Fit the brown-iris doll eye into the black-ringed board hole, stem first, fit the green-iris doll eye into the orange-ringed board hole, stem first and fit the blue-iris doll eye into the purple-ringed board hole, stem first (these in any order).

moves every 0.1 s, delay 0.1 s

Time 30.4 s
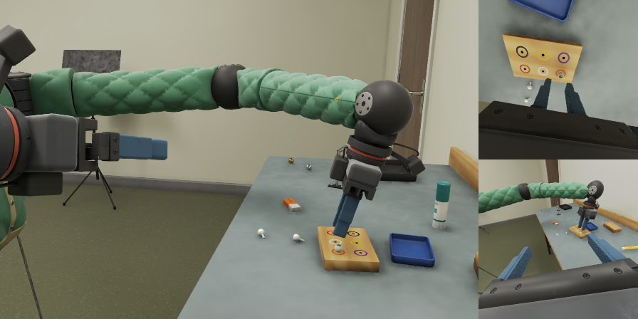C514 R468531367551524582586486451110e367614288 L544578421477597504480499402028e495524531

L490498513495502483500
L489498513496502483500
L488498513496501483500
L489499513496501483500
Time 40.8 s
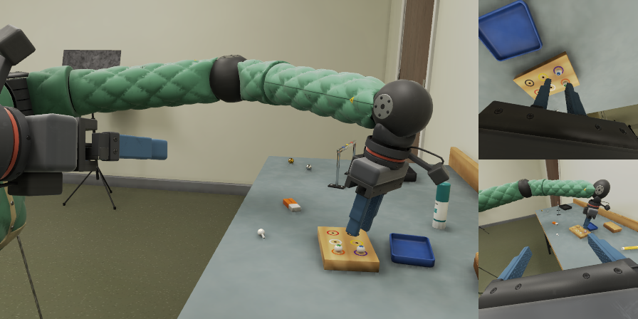C514 R468531367551524582586486451110e368614288 L551578421481598510428493431028e495519524

L477498518486506491500e493506549
L476498518486506490500
L476498518486506490500
L476499519485506491500
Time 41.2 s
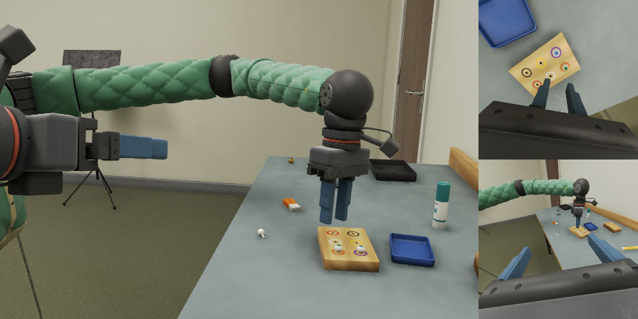C514 R468531367551524582586486451110e367614288 L542576428496599490421491439031e491520549

L476499519485506491500
L476499519486506491503
L476499518486507490500
L476500518486507490500
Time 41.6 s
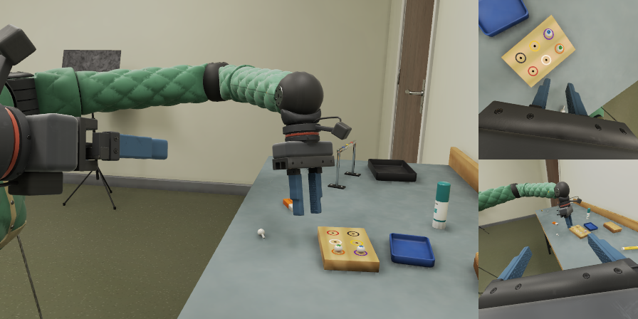C514 R468531367551524582586486451110e367614288 L532576436508595469415491449031e484526572

L477499518486506491500
L477501518485506491500
L478503518485506491500
L478505517486506491500e472522537
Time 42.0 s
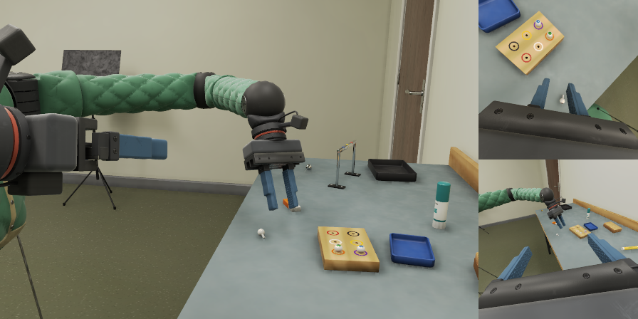C514 R468531367551524582586486451110e367614288 L522577443518584449409494459034e473535592

L480506515487506491500e474520530
L483506513489505492500e477517525
L489504509492503495500e484512517
R499499501 L493503505495502498500e491510509
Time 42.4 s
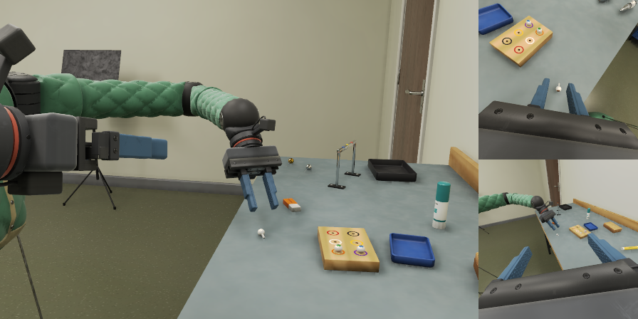C514 R468531367551524582586486451110e367614288 L514580450523570432405500468034e461542607

L496501502
L498500502499500499500
hold
hold
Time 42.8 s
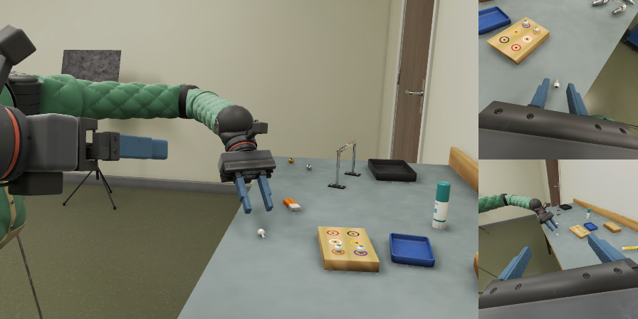C514 R468531367551524582586486451110e367614288 L512581451523566429405500469034e458545610

L499498501
hold
hold
L499501499500500500496
L500505498500500500492
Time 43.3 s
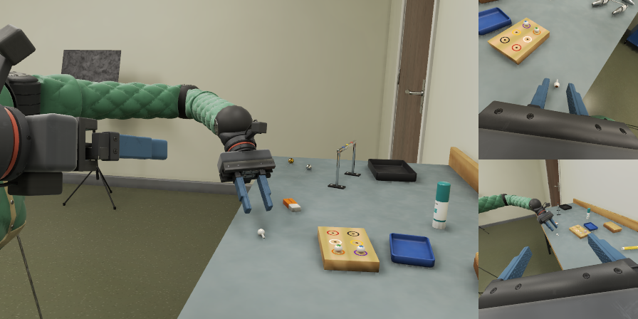C514 R468531367551524582586486451110e367614288 L512581451524566429405501469034e458545610

L501510495
L501513493
L501514493
L501513493500500501497
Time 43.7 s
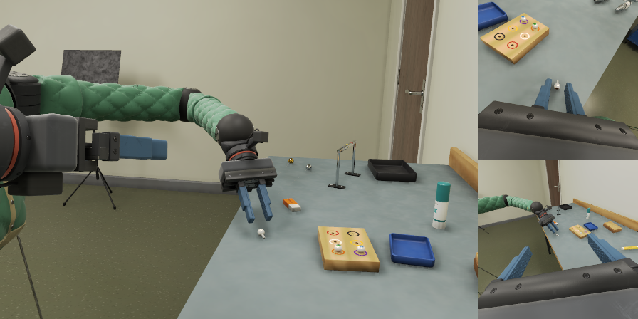C514 R468531367551524582586486451110e367614288 L513586448524566429405500469026e459547608

L500509496
L500506498
L499503500
hold
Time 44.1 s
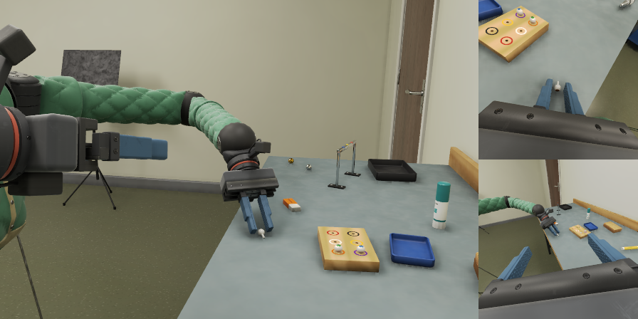C514 R468531367551524582586486451110e367614288 L513590446523566429405499469023e461550605

hold
L500499501500500500486
hold
hold
hold
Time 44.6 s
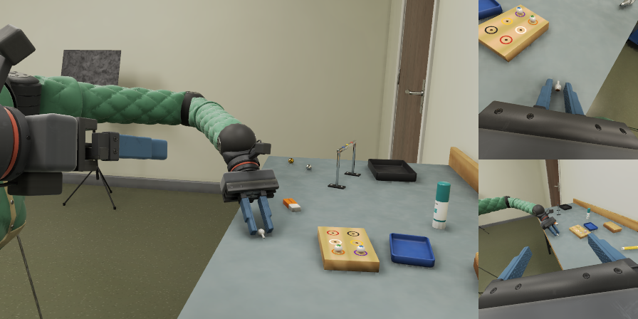C514 R468531367551524582586486451110e367614288 L513590446523566429405499469015e461550605

hold
hold
L499494501501500500496
L499489501503499501500
L500483501507498503500
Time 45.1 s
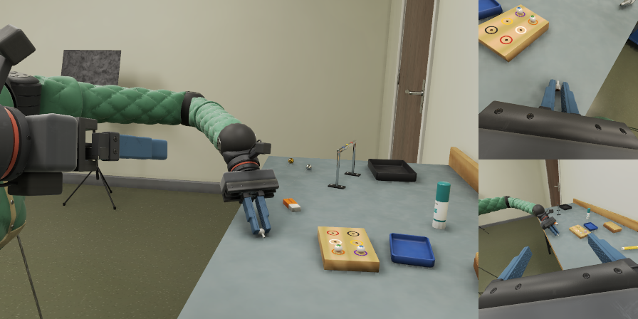C514 R468531367551524582586486451110e367614288 L513590446523567429405500469012e461550605

L502479500510498505500e516477484
L507477499512497507500
L513481498514496508500
L518488496515496508500
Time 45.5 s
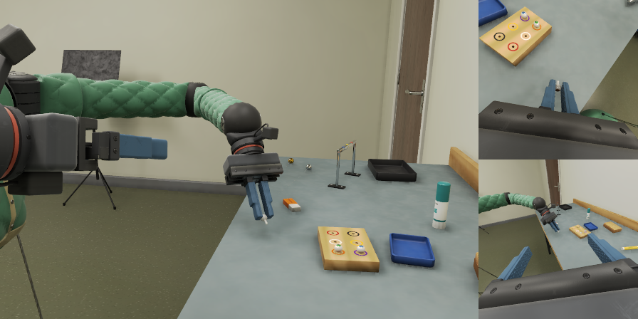C514 R468531367551524582586486451110e367614288 L515582446520577439406497466012e467540600

L523492496515496508500
L526495496515496508500
L526496496515496508500
L526497495516496508500e524481455
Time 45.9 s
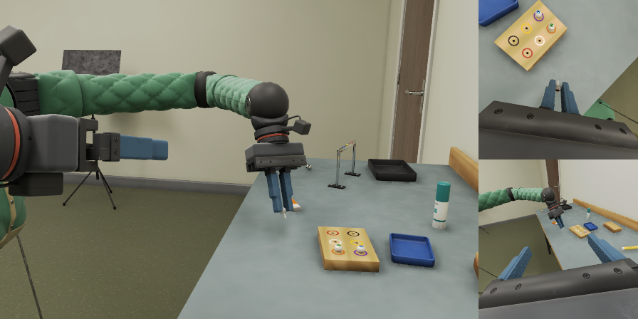C514 R468531367551524582586486451110e367614288 L525579444512590459409494459012e477532586

L526497495516496508500e522480454
L526497495515496508500
L526497496515496508500
L527496496515496508500
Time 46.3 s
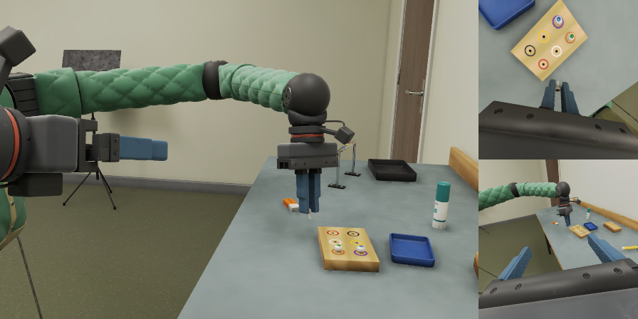C514 R468531367551524582586486451110e367614288 L537578442502598482412493452012e485523568

L526497495515496507500
L525498495515496507500
L525498496516497507500
L522501497515497507500
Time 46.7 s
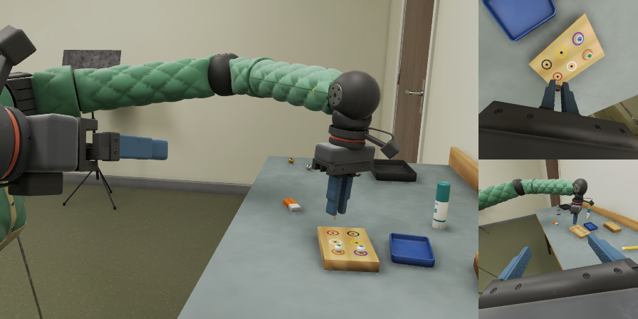C514 R468531367551524582586486451110e367614288 L548577439490599504417494445012e492518547

L517504497514496507500
L511507499512497506500
L505508500510498505500e503500462
L501507502507498503500e502495470
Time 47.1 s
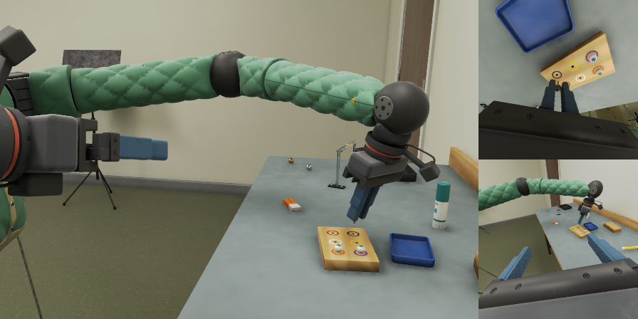C514 R468531367551524582586486451110e368614288 L556579437478595524420496440012e495517528

L499503501504499501500e500496480
hold
L499500501
hold
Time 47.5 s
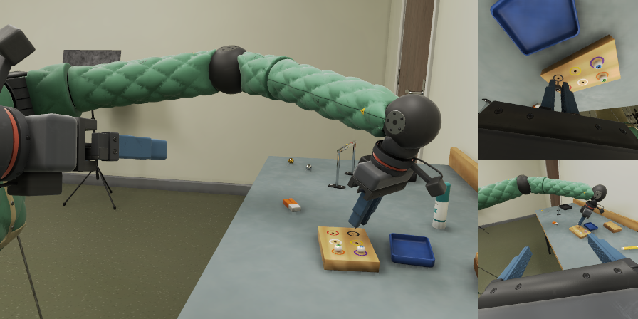C514 R468531367551524582586486451110e367614288 L557582437475592530421499439012e495514522

hold
hold
L499498501
hold
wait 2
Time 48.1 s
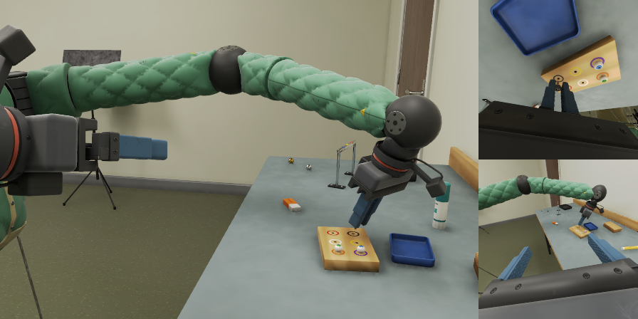C514 R468531367551524582586486451110e367614288 L557582437475592530421498439012e495514522

L499499501
L499501501
L498503501
L498504502
L498502502
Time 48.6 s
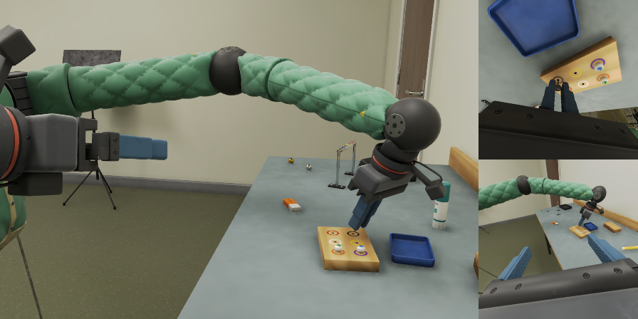C514 R468531367551524582586486451110e367614288 L557583437475592530421498439012e495515522

L498501502
L498500502
L498500502
L498500502
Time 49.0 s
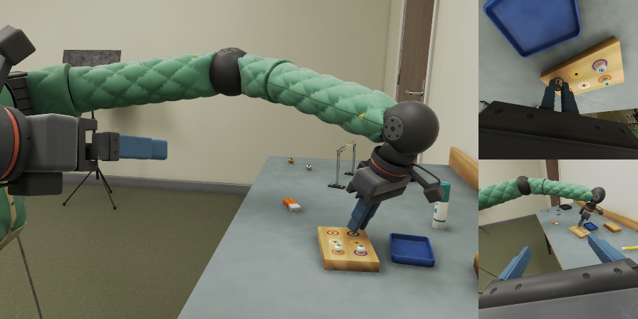C514 R468531367551524582586486451110e367614288 L557584438475592530421498439012e495515523

L498500502
L498502502
L499503501
L499502501
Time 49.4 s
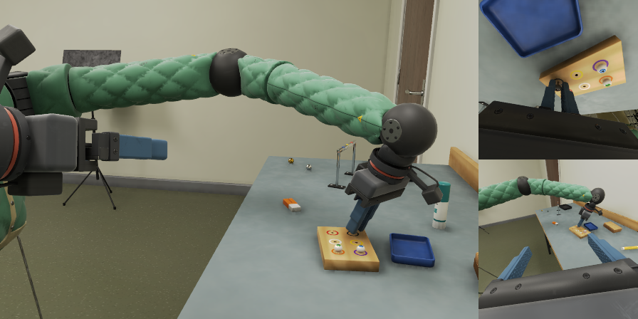C514 R468531367551524582586486451110e367614288 L556586438475592530421498439012e495516523

L499500500
hold
hold
L499498501500500500511
hold
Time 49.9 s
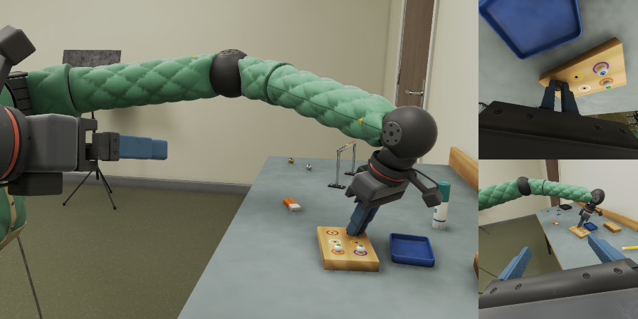C514 R468531367551524582586486451110e367614288 L556586438475592530421498439012e495516523

hold
hold
L499498501500500500506
L499496501
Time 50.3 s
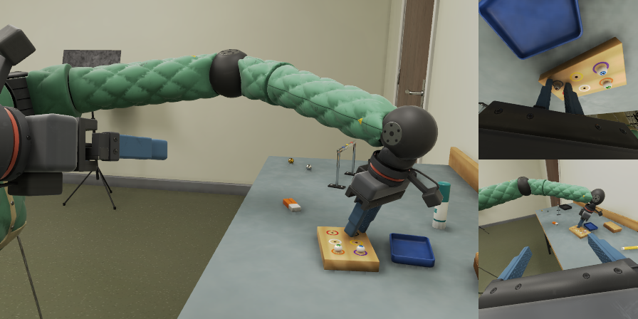C514 R468531367551524582586486451110e367614288 L556586438475592530421498439023e495516523

L499492501499500499505
L499485501497499498500
L498479501496498496505
L496476502494497494500
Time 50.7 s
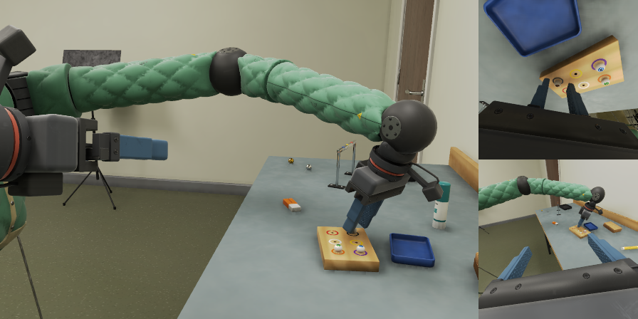C514 R468531367551524582586486451110e367614288 L556583438476593528421498438034e495515524

L495475502492496491505
L494477502490495489500
L493479502489495488505
L492480502488495488500
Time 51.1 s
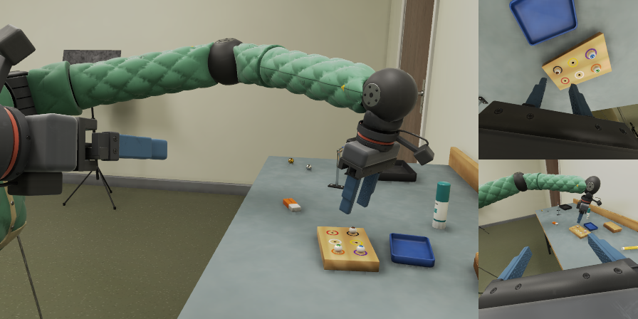C514 R468531367551524582586486451110e367614288 L555573438487598517425501434044e492509536

L491479502487495488505e492493531
L491479503487494488500
L491479503488494487506
L492480502488495487500
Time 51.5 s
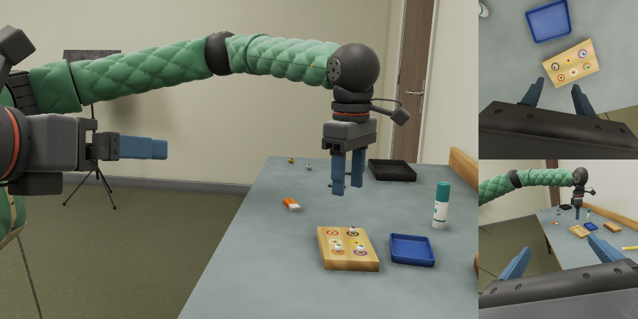C514 R468531367551524582586486451110e367614288 L551565439505600498431502428054e488505552

L492480502488495487500
L492482502488495489500
L492484502490496491500
L494488502493497493500
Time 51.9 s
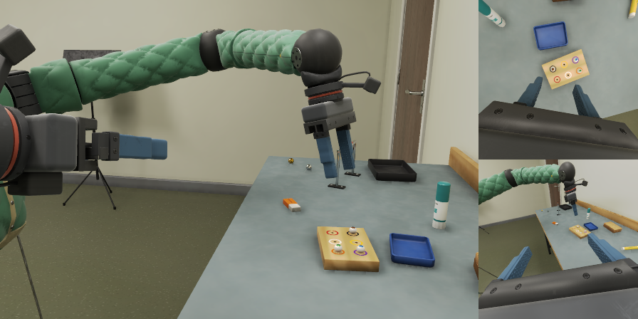C514 R468531367551524582586486451110e367614288 L548557439524595482437501422060e483503565

L496491502495498495500
hold
L499497501
hold
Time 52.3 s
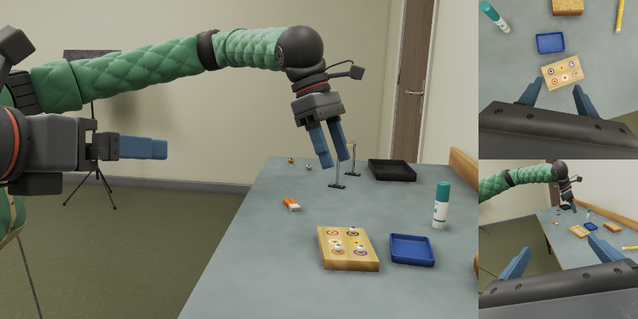C514 R468531367551524582586486451110e367614288 L547554440532592476440500420060e481503570

hold
hold
hold
hold
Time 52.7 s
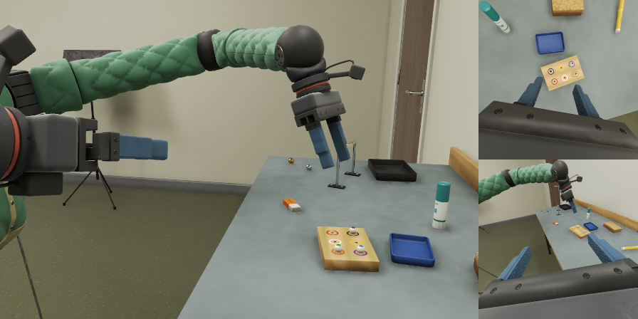C514 R468531367551524582586486451110e367614288 L547554440532592476440500420060e481503570

hold
hold
hold
hold
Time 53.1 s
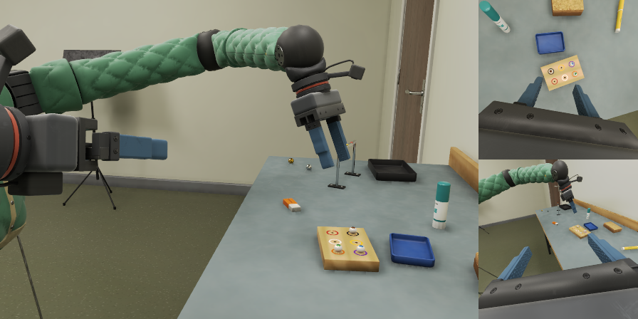C514 R468531367551524582586486451110e367614288 L547554440532592476440500420060e481503570

done
